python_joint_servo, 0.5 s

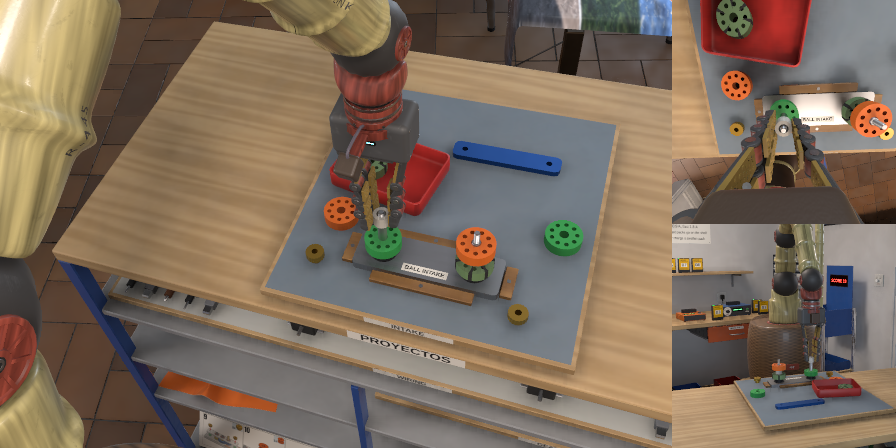R joints 2 11 35 95 0 38 -8, 563 -13 116, 0 0 -100, 11 -99 0, 20. Torso joints 259. Camera 9 -295 868, 53 34 -78, 44 -90 -9
arm.servo_j([0.027, 0.200, 0.616, 1.650, 0.001, 0.667, -0.139])
arm.gripper.move(0.020)
torso.move(0.259)

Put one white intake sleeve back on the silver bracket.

arm.servo_j([0.026, 0.237, 0.638, 1.639, 0.001, 0.622, -0.138])
arm.gripper.move(0.014)
